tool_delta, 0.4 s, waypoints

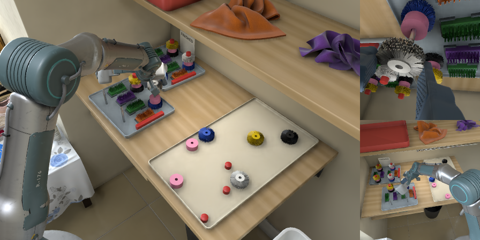R -128 697 898, -9 80 59, -99 1 -16, 54. Base. Camera 816, -1 70 71, 100 1 0

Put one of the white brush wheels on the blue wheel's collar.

R501505504499500500491 B500500500
